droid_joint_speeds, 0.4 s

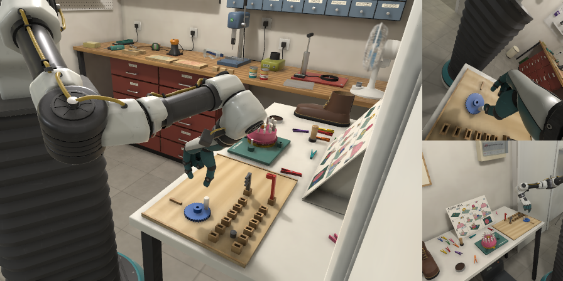R joints 0 63 101 100 -101 -96, 304 -411 122, 0 0 -100, -37 93 0, 22, tips 15 21 124, 15 72 126, 6 44 75, -10 41 66, -21 39 60. Torso joints 459. Base. Camera 2 -951 535, 47 76 -45, 86 -50 5

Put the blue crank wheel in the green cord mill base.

[0.04, -0.36, -0.23, -0.40, -0.10, -0.21, 0.77, 0.000, 0.000, 0.000, 0.000, 0.000, 0.000, 0.000, 0.000, 0.000, 0.000, 0.000, 0.000, 0.000, 0.000, 0.000, 0.000, 0.000, 0.000, 0.000]
